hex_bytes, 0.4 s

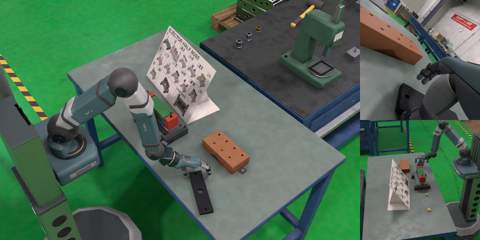R 64 1383 1006, 30 95 -2, 95 -30 -5, 71, tips 15 3 124, 24 89 125, 7 89 126. Base. Camera 1411, 0 72 69, 100 1 0

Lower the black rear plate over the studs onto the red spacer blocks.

8A69A088E81380B7AC6C38048117FC800800800800800800800800800
